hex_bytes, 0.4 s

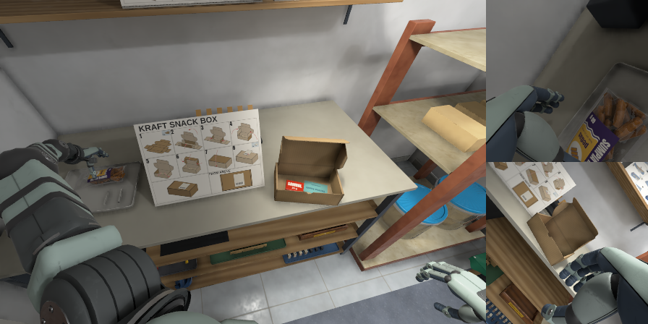R 374 479 95, -7 97 25, -26 -25 93, 37, tips 13 14 104, 18 64 105, 4 64 105, -10 64 102. L -551 605 542, 1 100 0, 10 0 -100, 81, tips 13 19 99, 18 -96 101, 4 -97 101, -10 -96 99. Base. Head 33 47. Camera 681, 0 73 68, 100 0 0

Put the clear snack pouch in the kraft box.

80080080080080080089880080080080080080080080080080080080082A80E8B17FC8007820008028217FA7FD82481D80080880C80080D7FB800800800800800
